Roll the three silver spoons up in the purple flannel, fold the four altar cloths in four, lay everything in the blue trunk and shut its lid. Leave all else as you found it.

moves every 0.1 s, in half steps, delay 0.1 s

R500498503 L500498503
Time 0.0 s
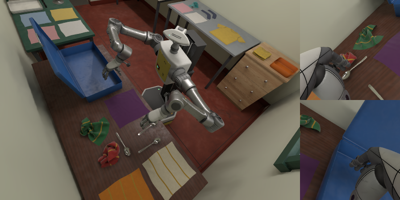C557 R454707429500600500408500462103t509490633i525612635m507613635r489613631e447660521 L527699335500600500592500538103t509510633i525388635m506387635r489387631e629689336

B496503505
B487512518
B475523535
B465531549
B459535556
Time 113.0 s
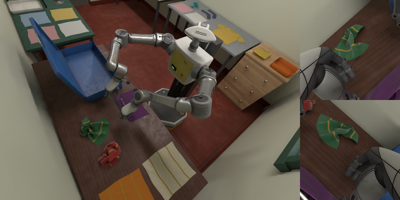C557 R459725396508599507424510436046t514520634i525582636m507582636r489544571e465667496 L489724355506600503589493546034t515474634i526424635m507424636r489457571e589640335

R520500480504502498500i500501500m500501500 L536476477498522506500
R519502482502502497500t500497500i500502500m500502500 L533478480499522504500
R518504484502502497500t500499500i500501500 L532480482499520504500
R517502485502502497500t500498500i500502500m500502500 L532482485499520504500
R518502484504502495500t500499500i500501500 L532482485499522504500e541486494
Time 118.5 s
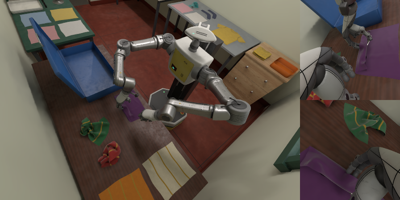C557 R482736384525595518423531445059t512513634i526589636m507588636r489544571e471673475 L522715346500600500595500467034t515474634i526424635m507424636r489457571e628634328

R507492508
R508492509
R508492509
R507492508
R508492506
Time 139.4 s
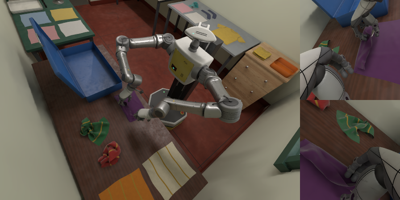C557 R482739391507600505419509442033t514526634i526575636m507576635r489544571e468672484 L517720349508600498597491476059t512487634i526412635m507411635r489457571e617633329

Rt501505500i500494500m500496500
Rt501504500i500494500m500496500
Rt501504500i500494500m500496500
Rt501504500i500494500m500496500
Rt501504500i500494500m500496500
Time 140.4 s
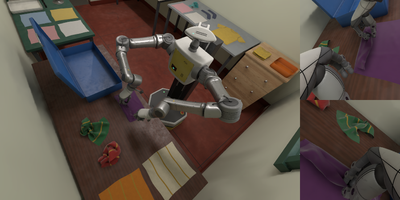C557 R482739391507600505419509442003t517539634i526556636m507562635r489544571e468672484 L517720349508600498597491476059t512487634i526412635m507411635r489457571e617633329

Rt501504500m500495500
Rt501504500i500497499m500495500
Rt501505500m500495500
Rt501506500m500495500
Rt501507500m500495500
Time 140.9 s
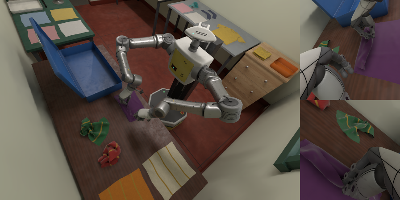C557 R482739391507600505419509442000t517542635i527554636m507555636r489544571e468672484 L517720349508600498597491476059t512487634i526412635m507411635r489457571e617633329

Rt501507499i499499500m500498499
Rt501510497i498496499m500495498r500500499
Rt502514495i497492497m499493496r500500497
Rt502516494i497491497m499491496
Rt502516494r500500497
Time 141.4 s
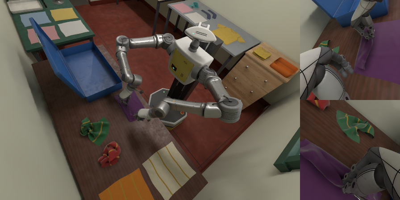C557 R482739391507600505419509442000t517544636i527554636m507554636r489544569e468672484 L517720349508600498597491476059t512487634i526412635m507411635r489457571e617633329

Rt502516494r500500497
Rt502516494r500500497
Rt502517494r500500497
Rt502517494r500501497
Rt502517494r500501497
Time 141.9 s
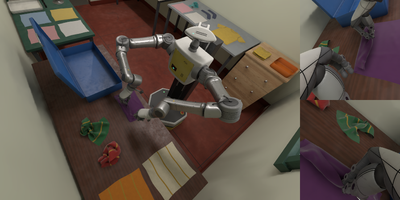C557 R482739391507600505419509442000t517543635i526553636m507553636r489544565e468672484 L517720349508600498597491476059t512487634i526412635m507411635r489457571e617633329

Rt502517494r500501497
Rt502517494
R500494500t502517494r500501498
R500488500t502517494
R500484500499500502500t502517494r499502499
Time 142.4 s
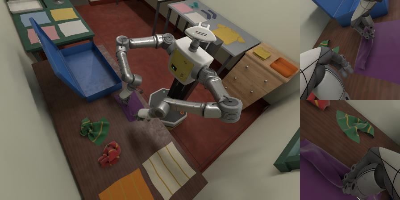C557 R482739391507600505419509442000t517543635i526553636m507553636r489545561e468671484 L517720349508600498597491476059t512487634i526412635m507411635r489457571e617633329

R499486502t502517494
R500486500499500502500t502517494
R498486499499500502500t502517494
R498486499t502517494
R499486502499500502500t502517494
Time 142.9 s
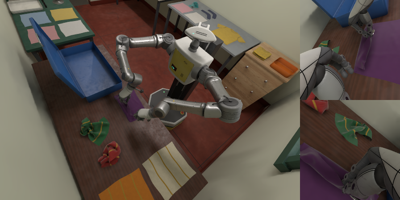C557 R482736390506600504419507442000t517543635i526553636m507553636r488547560e468670484 L517720349508600498597491476059t512487634i526412635m507411635r489457571e617633329

R499484502t502517494
R500484500499500502500t502517494
R500486500t502517494
R500488500499500502500t502517494
Rt502517494
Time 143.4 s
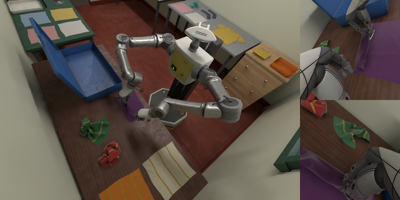C557 R481732389505600503419506442000t517543635i526553636m507553636r488547560e468668484 L517720349508600498597491476059t512487634i526412635m507411635r489457571e617633329

Rt502517494
R500498503t502517494
Rt502517494
R500498503500498500500t502517494 L496498505500502500500
R500496503500496500500t502517494 L479502511500504500500
R499496504500494500500t502517494 L458506518500506497500
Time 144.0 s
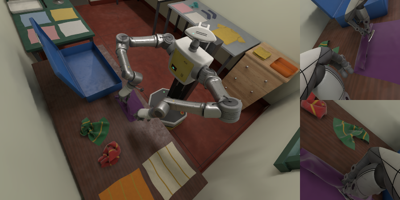C557 R481731389504600503419505441000t517543635i526553636m507553636r488547560e468667484 L515721350508600498596491475059t512487634i526412635m507411635r489457571e615633330

R498496506500494500500t502517494 L447508525498506496500
R498496506498492499500t502517494 L447510525498506496500
R499496504498492499500t502517494 L454510523497506498500
R499496504500494500500t502517494 L458510521498506499500e442506515
R499496504500494500500t502517494 L461510520498506499500e446510514
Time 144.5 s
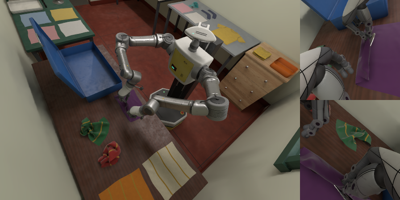C557 R480731390504600503423506436000t517543635i526553635m507553636r488547560e467667487 L502724355512599496594488469059t512487634i526412635m507411635r489457571e600634333

R499496504499492502500t502517494 L464512520e452514513
R499496504500492500500t502517494 L471514521498502499500
R501496506500494500500t502517494 L474512520500502500500
R500496503500494500500t502517494 L478512521500502500500
R500498503500494500500t502517494 L484514520
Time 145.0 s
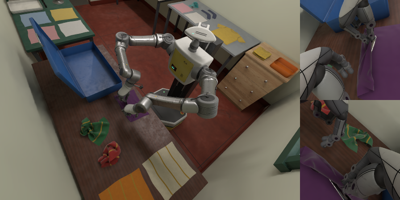C557 R480730391504600504427505431000t517543635i526553635m507553636r488547560e467667489 L494727360513599496593486467059t512487634i526412635m507411635r489457571e590637335

R499498504500492500500t502517494 L488518521
R499498507500492500500t502517494 L488520521
R499496504498494499500t502517494 L490522520
R500496503498494499500t502517494 L492520517
R500498503500496500500t502517494 L496516512
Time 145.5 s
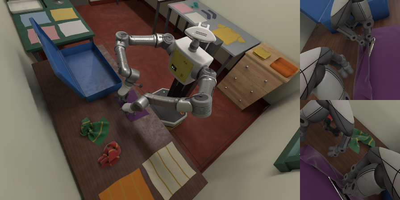C557 R479730392504600504432505427000t517543635i526553635m507553636r488547560e466667491 L491733365513599495593486467059t512487634i526412635m507411635r489457571e585640337

R500498503500496500500t502517494 L498512509
Rt502517495 L501510506
Rt502517495 L503508505e490504503
Rt502517494 L507508508
Rt502516494 L510506510
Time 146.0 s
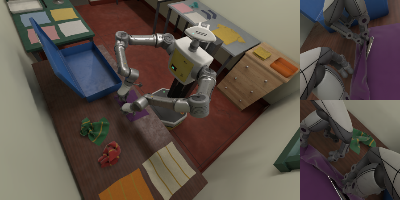C557 R479730392504600504433506426000t517544636i526554636m507553636r488547560e466667491 L491736366513599495593486467059t512487634i526412635m507411635r489457571e583641337

Rt502516494 L514506511
Rt502517495 L516504512
Rt502517495 L517502514
Rt502517494 L519502515
Rt502516494i497492497 L520502513
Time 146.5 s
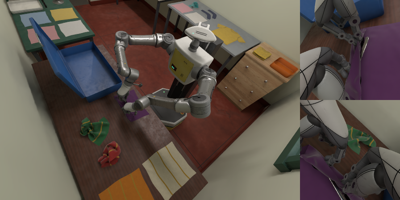C557 R479730392504600504433506426000t517544636i527554636m507553637r488547560e466667491 L494737369513599495593486467059t512487634i526412635m507411635r489457571e585641337

Rt502516494 L519500515
Rt502517495 L513498510
Rt502517495
Rt502517494 L502500501
Rt502517494
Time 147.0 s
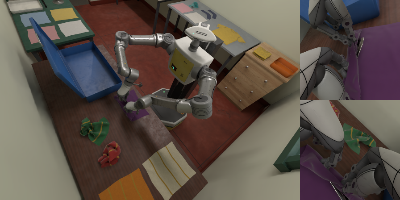C557 R479730392504600504433506426000t517544636i526554636m507553637r488547560e466667491 L497738371513599495593486467059t512487634i526412635m507411635r489457571e586641336

Rt502516494
Rt502517494
Rt502517494
Rt502517495 L503498500
Rt502517495
Rt502517494
Rt502516494
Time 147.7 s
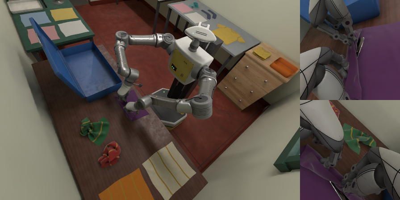C557 R479730392504600504433506426000t517544636i526554636m507553636r488547560e466667491 L497738370513599495593486467059t512487634i526412635m507411635r489457571e586641336

Rt502516494
Rt502517494 L503498500
Rt502517495 L507496498e496494505
Rt502517495 L509494495e500492503
Rt502517494 L511492496e502496501
Rt502517494 L511494496
Rt502516494 L511496496
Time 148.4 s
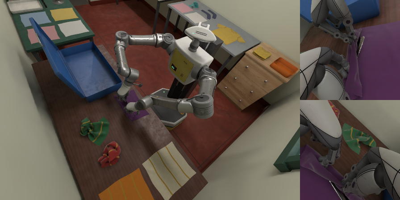C557 R479730392504600504433506426000t517544636i526554636m507553637r488547560e466667491 L498737369513599495593486467059t512487634i526412635m507411635r489457571e588639336

Rt502517494 L509496495
Rt502517494 L509496495
Rt502517495 L511498496
Rt502517495 L511498496
Rt502517494 L512498494
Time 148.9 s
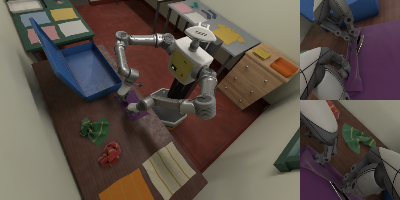C557 R479730392504600504433506426000t517544636i526554636m507553637r488547560e466667491 L501736367513599495593486467059t512487634i526412635m507411635r489457571e591639334

Rt502516494 L513498493
Rt502516494 L513500493
Rt502517494 L512500494
Rt502517495 L511500496
Rt502517495 L510498497
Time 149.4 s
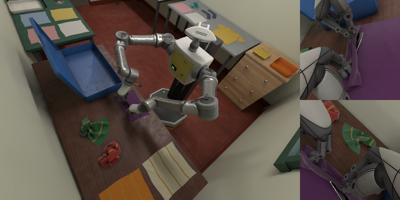C557 R479730392504600504433506426000t517544636i526554636m507553636r488547560e466667491 L503736365513599496593486467059t512487634i526412635m507411635r489457571e594639333

Rt502517494 L511498499
Rt502516494 L510498500
Rt502516494 L510500500498498499500
Rt502517494 L509500502498496499500
Rt502517495 L509500505500494500500
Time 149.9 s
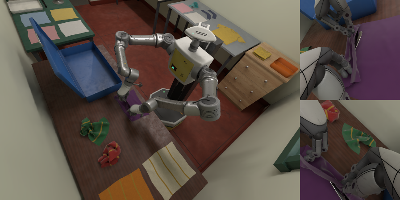C557 R479730392504600504433506426000t517544636i526553636m507553636r488547560e466667491 L506736364513599495594486468059t512487634i526412635m507411635r489457571e595639332

Rt502517495 L511500506500492500500
Rt502517494 L511500506500488500500
Rt502517494 L511500506500486500500
Rt502516494 L512500507500484500500
Rt502517494 L514500508500482500500
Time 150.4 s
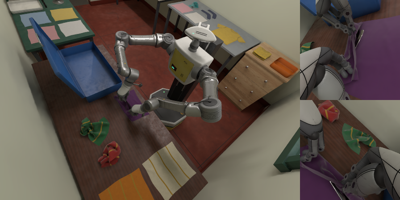C557 R479730392504600504433506426000t517544636i526554636m507553637r488547560e466667491 L508737365514599497596486477059t512487634i526412635m507411635r489457571e598641331

Rt502517494 L514498508500480500500e507508495
Rt502517495 L513500510500480500500e504508495
Rt502517495 L509500507500484500500
Rt502517494 L506500505
Rt502516494
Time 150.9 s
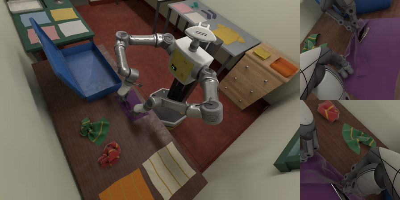C557 R479730392504600504433506426000t517544636i526554636m507553637r488547560e466667491 L511737367514599499599486492059t512487634i526412635m507411635r489457571e600643329

Rt502516494
Rt502517494
R503496500500502503500t502517495 L503492500500502503500
R501492496502506501500t502517495 L507484498500506503500
R499488492500506500500t502517494 L510478497501510506500
R496488492500506500500t502516494 L511476496501512506500
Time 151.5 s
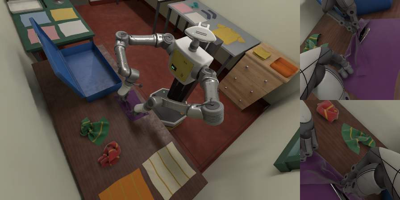C557 R479729391504600504431506428000t517544636i526554636m507553637r488547560e467666490 L511735367512599499599487490059t512487634i526412635m507411635r489457571e603641329

R493488492501508498500t502516494 L511478493501512506500
R495488491501508498500t502517494 L509480492500512503500
R495490491503506500500t502517495 L509480492500510503500
R495492491503506500500t502517495 L509480492500510503500
R493492489501506498500t502517494 L509482492500510503500
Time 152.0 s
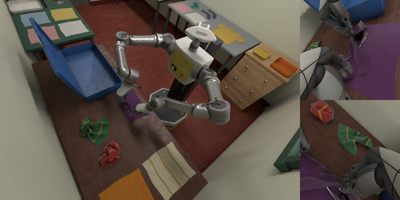C557 R477727388505600506427507432000t517544636i526554636m507553636r488547560e468665486 L513730364508600498598492480059t512487634i526412635m507411635r489457571e608638329

R492494491501506498500t502517494 L510482490500508503500
R492496491501504498500t502516494 L509482489500508503500
R492496491501504498500t502517494 L510484487500508503500
R492494491501504498500t502517495 L510484485500508503500e507480508
R490496490502504497500t502517495 L508486483502508501500
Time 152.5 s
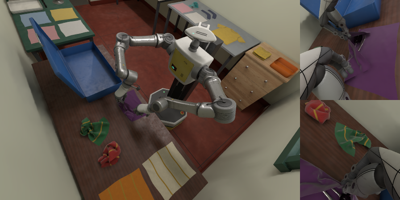C557 R475726385507600507424510435000t517544636i526554636m507553636r488547560e469665483 L516726361505600498596495472059t512487634i526412635m507411635r489457571e613633330

R490496490502504497500t502517494 L506486482500508500500
R489496491502504497500t502516494 L506486482500508500500
R487496490502504497500t502516494 L506486482499508502500
R487496490502504497500t502517495 L506488482499506502500
R489498489502502497500t502517495 L504490482500506500500
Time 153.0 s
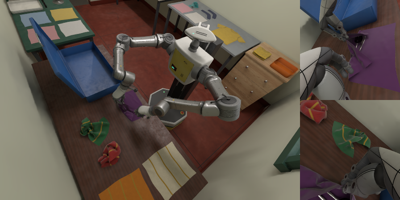C557 R472725382511599509422514439000t517544636i526554636m507553636r488547560e470665479 L517723355504600498593496465059t512487634i526412635m507411635r489457571e616631330

R489498489502502497500t502517494 L502492484502506501500
R486498489502502497500t502516494 L501494486
R485500490502504497500t502516494 L501494486500504503500
R485502490t502517495 L500494487500506503500
R485506490500502497500t502517495 L498494486
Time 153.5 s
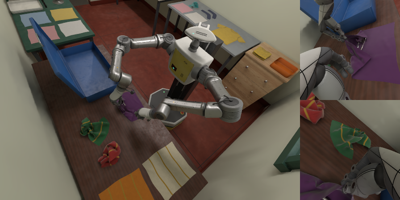C557 R469726379514598512421518441000t517544636i526554636m507553636r488547560e471666475 L517721351502600499592498460059t512487634i526412635m507411635r489457571e618633329

R483508489500502497500t502517495 L497496485500504500500
R483510489502502497500t502516494 L494494485500504503500
R483510489502502497500t502516494 L494496485500504503500e492510497
R483510489501502498500t502516495 L494496488500504503500
R485510490501502498500t502517495 L492496491
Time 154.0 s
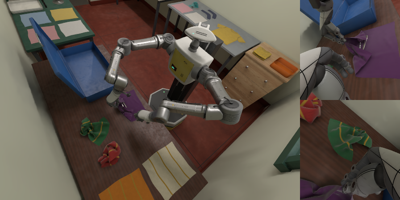C557 R464728375517598513421522443000t517544636i526554636m507553637r488547560e473668471 L516720346500600500590500457059t512487634i526412635m507411635r489457571e618635328

R486512492501502498500t502517495 L492496491500502500500
R486512492501502498500t502516494 L493498492
R485512493501500498500t502516494 L494498495
R488514493501500496500t502516494 L491498498
R488514496t502516495 L491498498
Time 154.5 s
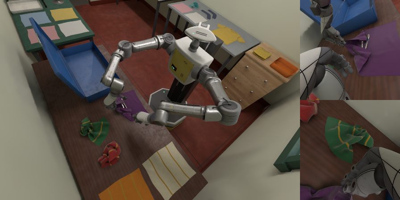C557 R460732372520597515421525444000t517544636i526554636m507553637r488547560e475671467 L514720343500600500589500455059t512487634i526412635m507411635r489457571e617637328

R488514496502500497500t502517495 L492498497
R489514494t502517495 L492498497
R491516493502500497500t502516495 L494498498
R489518494t502516494 L494498498
R491518495501500498500t502516494 L492498497
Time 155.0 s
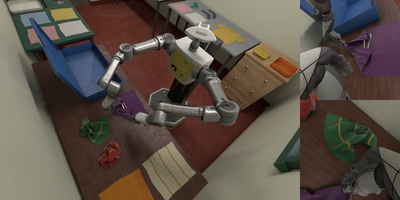C557 R457736370523596517422529444000t517544636i526554636m507553637r488547560e477674462 L512720342500600500590500455059t512487634i526412635m507411635r489457571e615638328

R490518497501500498500t502516494 L494498498
R494516498501500498500t502516495 L496496499
Rt502517495
R500500503500500500500t502517495 L500498503
Rt502516495
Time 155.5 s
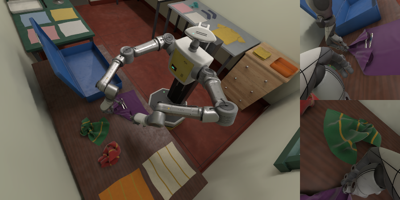C557 R455740369524595518422530445000t517544636i526554636m507553637r488547560e479676460 L510720341500600500590500455059t512487634i526412635m507411635r489457571e614638328

Rt502516494
Rt502516494
Rt502516494
Rt502516495 L499498504
Rt502517495
Rt502517495
Rt502516495
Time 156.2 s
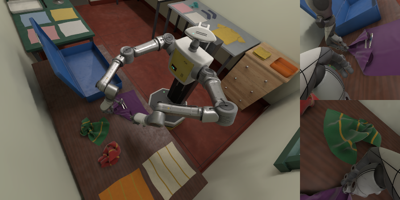C557 R456740369524595518422530445000t517544636i526554636m507553637r488547560e479676460 L510720341500600500590500455059t512487634i526412635m507411635r489457571e614638328

Rt502516494
Rt502516495
Rt501509496i498497499m499498497r501499503
Rt499497498i500510501m500508498r501499505
Rt498488499i500513500m500515499r501497508
Rt498487499i500513499m500516500r500499506
Ri500510498r500499505
Ri500506499m500503500r500499504
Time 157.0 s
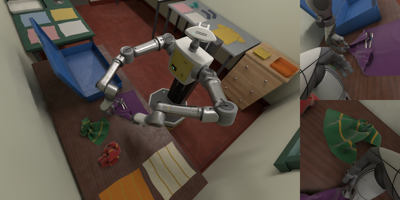C557 R455740369524595518422530445018t516534634i526566636m507569635r489545568e479676460 L510720341500600500590500455059t512487634i526412635m507411635r489457571e614638328

Rt500499500i500502500
hold
hold
hold
hold
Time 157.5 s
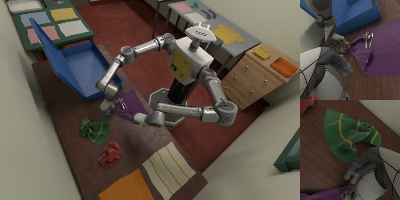C557 R455740369524595518422530445022t515531634i526570635m507570635r490543572e479676460 L510720341500600500590500455059t512487634i526412635m507411635r489457571e614638328

R491494498497500500500t500499500i500501500m500501500
R484488495496500502500t500498500i500502500m500502500
R484484498495500503500
R492480504496500505500
R496470512495498506500 L502496504
R498462519495498506500
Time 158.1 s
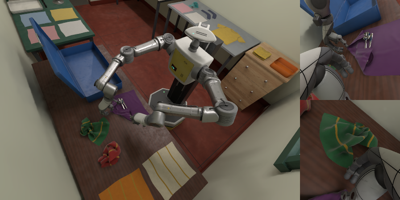C557 R452737368522596516422527444026t515529634i526572635m507572635r490543572e478674462 L510720341500600500590500455059t512487634i526412635m507411635r489457571e614638328

R499454524495496506500
R501450528495496506500
R500450533495496506500
R498452534495494506500
R497454539496494505500
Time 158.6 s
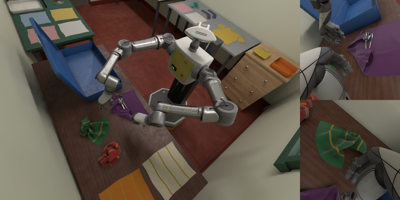C557 R452726374515598511422519440026t515529634i526572635m507572635r490543572e472667473 L510720341500600500590500455059t512487634i526412635m507411635r489457571e614638328

R495456545495494503500
R492458555496492502500
R488456567498492503500
R488456577498490503500 L500498503
R487458581498490503500
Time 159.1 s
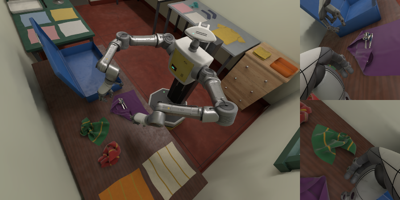C557 R449714388510599508426513434026t515529634i526572635m507572635r490543572e467661490 L510720341500600500590500455059t512487634i526412635m507411635r489457571e614638328

R489460585498490503500
R489462588498488503500
R491468589499486502500
R492472588498486499500
R496476586498486499500
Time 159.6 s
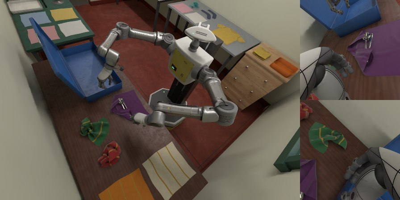C557 R446705409506600506433509426026t515529634i526572635m507572635r490543572e465658515 L510720341500600500590500455059t512487634i526412635m507411635r489457571e614638328

R501482582500486500500
R507484582501484498500
R512486581501482498500
R514488582501480498500
R517494579501480498500
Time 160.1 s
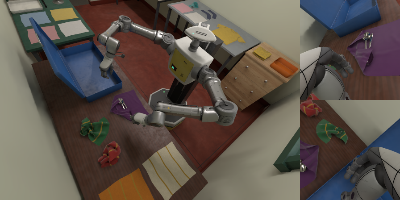C557 R447701431505600507445508417026t515529634i526572635m507572635r490543572e469657537 L510720341500600500590500455059t512487634i526412635m507411635r489457571e614638328

R512496550
R505498519
hold
hold
R503498500500498500500
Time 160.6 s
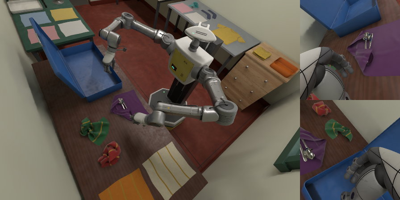C557 R449700439505600507451509413026t515529634i526572635m507572635r490543572e470657543 L510720341500600500590500455059t512487634i526412635m507411635r489457571e614638328

hold
Lt500497500i500496500m500499500
Lt504477501i501482499m500487502r500501507
Lt509447494i502461491m500460499r498491536
Lt514426477i502450479m499439485r494446557
